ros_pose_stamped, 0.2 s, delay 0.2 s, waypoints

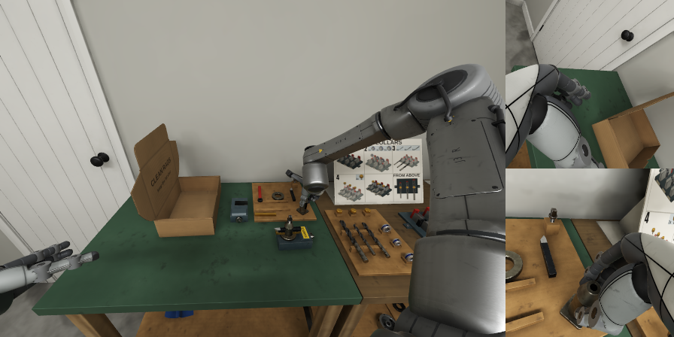R 518 -590 67, 23 6 -97, 25 -97 0, 24, tips 15 31 134, 26 71 135, 6 71 136, -11 44 71. L 519 90 258, 43 -86 -29, -77 -51 37, 104, tips 9 10 133, 25 -112 135, 6 -113 135, -11 -113 131. Base. Camera 129 -54 572, 72 -50 -48, -57 -82 0
right_pose: {position: {x: 0.5178, y: -0.5898, z: 0.0665}, orientation: {x: -0.985, y: -0.125, z: -0.119, w: 0.014}}
right_gripper: {position: 0.0244}
right_thumb: {thumb_x: 0.0153, thumb_y: 0.0307, thumb_z: 0.1343}
right_index: {index_x: 0.0256, index_y: 0.0714, index_z: 0.1354}
right_middle: {middle_x: 0.0064, middle_y: 0.0712, middle_z: 0.1358}
right_ring: {ring_x: -0.0112, ring_y: 0.0439, ring_z: 0.0713}
left_pose: {position: {x: 0.5193, y: 0.0896, z: 0.2575}, orientation: {x: 0.753, y: -0.278, z: 0.435, w: 0.408}}
left_gripper: {position: 0.1037}
left_thumb: {thumb_x: 0.0088, thumb_y: 0.0099, thumb_z: 0.1331}
left_index: {index_x: 0.0249, index_y: -0.1125, index_z: 0.1348}
left_middle: {middle_x: 0.0065, middle_y: -0.1125, middle_z: 0.1353}
left_ring: {ring_x: -0.0114, ring_y: -0.1132, ring_z: 0.1313}
base: {forward: 0.0000, left: 0.0000, turn_left: 0.000}

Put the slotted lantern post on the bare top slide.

right_pose: {position: {x: 0.5182, y: -0.5896, z: 0.0660}, orientation: {x: -0.984, y: -0.126, z: -0.124, w: 0.017}}
right_gripper: {position: 0.0070}
right_thumb: {thumb_x: 0.0178, thumb_y: 0.0562, thumb_z: 0.1248}
right_index: {index_x: 0.0237, index_y: 0.0593, index_z: 0.1314}
right_middle: {middle_x: 0.0065, middle_y: 0.0591, middle_z: 0.1298}
right_ring: {ring_x: -0.0112, ring_y: 0.0439, ring_z: 0.0688}
left_pose: {position: {x: 0.5192, y: 0.0899, z: 0.2575}, orientation: {x: 0.752, y: -0.278, z: 0.436, w: 0.409}}
base: {forward: -0.0002, left: -0.0004, turn_left: 0.000}
